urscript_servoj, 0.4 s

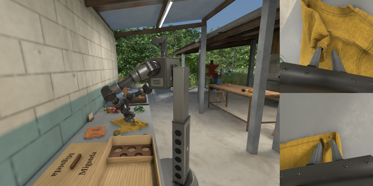R joints 45 -14 -63 37 -33 -73 -79, 569 17 28, 31 -28 -91, -25 -95 20, 24. L joints 56 42 -111 103 -32 -8 -58, 333 170 30, -13 -49 -86, 22 83 -51, 29. Torso joints 904. Base. Camera -466 1198 602, 55 -81 -19, -83 -55 -5
servoj([0.7838, -0.2500, -1.1004, 0.6420, -0.5778, -1.2755, -1.3765]) # right
rq_move(198) # right
servoj([0.9803, 0.7336, -1.9302, 1.7910, -0.5530, -0.1357, -1.0152]) # left
rq_move(189) # left
set_torso([0.904])
set_base([0.000, 0.000, 0.0000])

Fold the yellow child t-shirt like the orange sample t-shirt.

servoj([0.6921, -0.1571, -0.8444, 0.9757, -0.7689, -1.4627, -1.3447]) # right
rq_move(182) # right
servoj([1.1077, 0.8005, -1.9466, 1.9360, -0.7269, -0.2741, -0.8949]) # left
rq_move(182) # left
set_base([0.000, 0.000, -0.0004])
